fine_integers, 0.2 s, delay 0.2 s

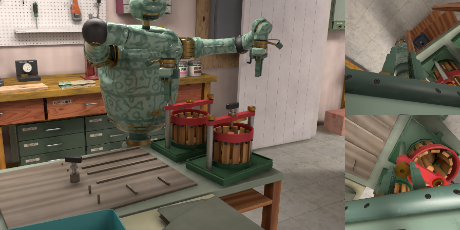R 372 -111 246, 1 0 -100, -62 78 0, 29. L 432 380 302, -1 0 -100, 41 -91 0, 24. Base. Camera 1511 -1031 570, -74 62 -26, 64 77 1
37236,-11051,24620,-10323,29561,-12,2908,43165,37974,30174,-30718,-6515,98,2387,0,0,0

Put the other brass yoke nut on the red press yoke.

37265,-11095,23060,-10342,29610,-10,0,43234,37966,30125,-30720,-6515,114,2387,-5,-8,-1
